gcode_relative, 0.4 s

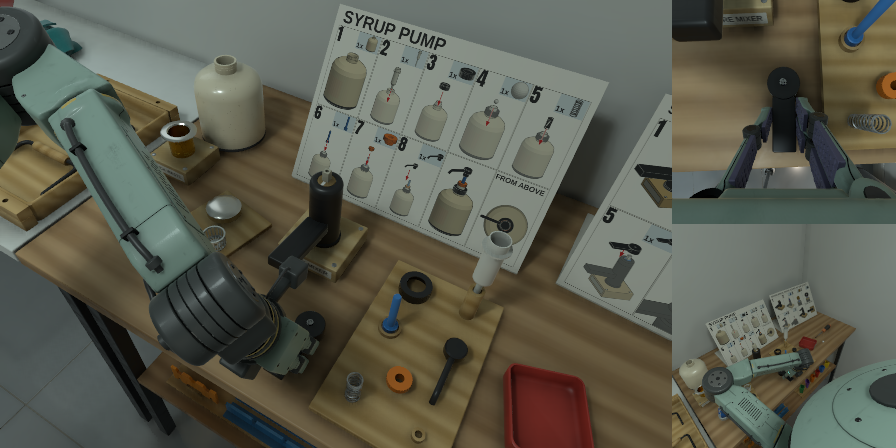R 604 -217 33, 43 4 -90, 11 -99 0, 29. Camera 384 -428 589, 56 39 -73, 62 -78 5

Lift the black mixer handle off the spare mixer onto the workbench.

G91 G1 X0.1 Y0.1 Z-3.2 A0.0 B0.0 C0.0 S0.0
